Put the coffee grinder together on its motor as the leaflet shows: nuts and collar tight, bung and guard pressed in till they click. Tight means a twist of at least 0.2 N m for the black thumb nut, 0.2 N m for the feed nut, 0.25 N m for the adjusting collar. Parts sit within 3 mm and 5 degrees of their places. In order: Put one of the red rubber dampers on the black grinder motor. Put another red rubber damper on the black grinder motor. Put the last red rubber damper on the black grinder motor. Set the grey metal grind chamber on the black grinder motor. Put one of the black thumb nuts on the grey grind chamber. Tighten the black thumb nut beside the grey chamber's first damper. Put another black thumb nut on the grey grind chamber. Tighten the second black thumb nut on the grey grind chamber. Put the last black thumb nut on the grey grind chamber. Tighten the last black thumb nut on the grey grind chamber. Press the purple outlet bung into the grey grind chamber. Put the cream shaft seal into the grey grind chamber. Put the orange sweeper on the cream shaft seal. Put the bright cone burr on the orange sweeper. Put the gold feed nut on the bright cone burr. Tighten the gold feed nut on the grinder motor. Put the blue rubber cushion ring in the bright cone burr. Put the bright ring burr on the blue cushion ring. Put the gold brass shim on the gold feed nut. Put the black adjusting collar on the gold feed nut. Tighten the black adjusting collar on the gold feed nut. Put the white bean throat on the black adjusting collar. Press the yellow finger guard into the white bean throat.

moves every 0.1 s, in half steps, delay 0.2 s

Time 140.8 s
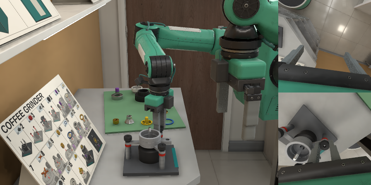C520 R513622499501600500574499568025e507557591 L542566390500600500513500401110e624552379

R504500502500530500500
hold
hold
R504500502500450500515
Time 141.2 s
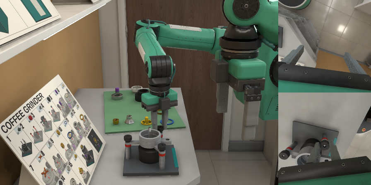C520 R513622499501600500592499539025e507556591 L542566390500600500513500401110e624552379

R504498502500400500508
R502498502500376500500
R500498502500376500500
R500498502500376500500
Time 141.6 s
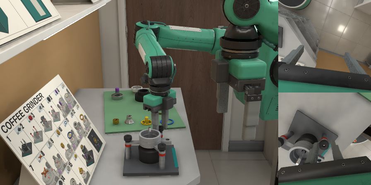C520 R514622499501600501557499582033e507558591 L542566390500600500513500401110e625552379

R502498502500376500500
R502498502500376500500
R502498502500376500500
R502498502500376500500
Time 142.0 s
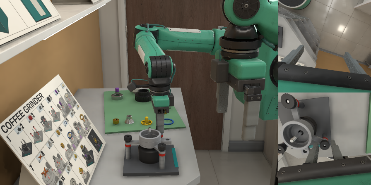C520 R514622499501600501472499596033e506561591 L542566390500600500513500401110e624552379

R502498502498376500500
R502498502498376500500
R502498502500376500500
R502500502500376500500
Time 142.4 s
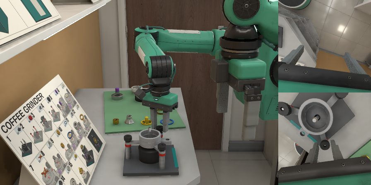C520 R514622499501600501408500539033e506563591 L542566390500600500513500401110e624552379

R502500502500378500500
R500498504500376500500
R502498502500376500500
R502498502500376500500
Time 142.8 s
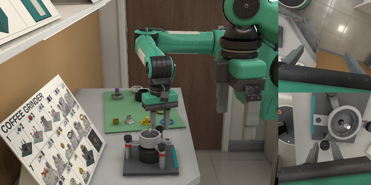C520 R514623499500600501412501453033e506565591 L542566390500600500513500401110e624552379

R502498502500376500500
R502498502500376500500
R502498502500376500500
R502498502500376500500
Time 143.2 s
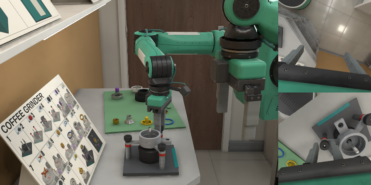C520 R514623499500600501481501402033e506566591 L542566390500600500513500401110e624552379

R502498504500378500500
R502498504500378500500
R502498502500392500467
R502498502500474500500
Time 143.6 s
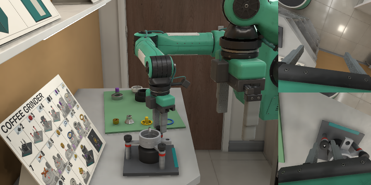C520 R514622500500600500564500423033e506568592 L542566390500600500513500401110e624552379

R502498502500566500500
R502498502500614500500
R502500502500624500500
R502500502500624500500
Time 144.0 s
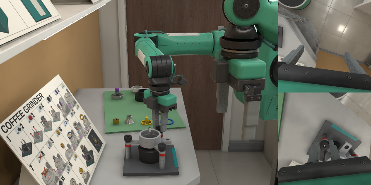C520 R514622499500600500546500411025e506568592 L542566390500600500513500401110e624552379

R502500502500622500500
R502500502500622500500e500492496
R502500502500624500500
R502500502500624500500
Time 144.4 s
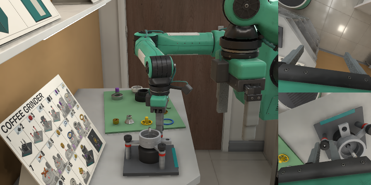C520 R514623499500600501460501408025e506567591 L542566390500600500513500401110e625552379

R502500502500624500500
R502500502500624500500e502488496
R502500504500622500500
R502500504500624500500
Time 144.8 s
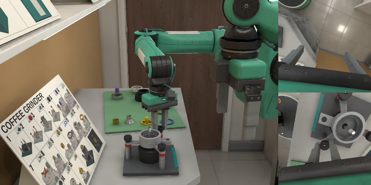C520 R514623499501600501404501474025e506565591 L542566390500600500513500401110e625552379

R502500504500624500500
R504500504500622500500
R504500502500622500500
R504500502500624500500
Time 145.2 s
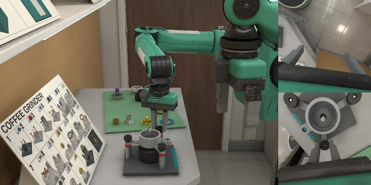C520 R513623499501600501419500558025e506563591 L542566390500600500513500401110e624552379

R504500502500624500500
R504500502500622500500
R504500502500622500500
R504500502500626500500
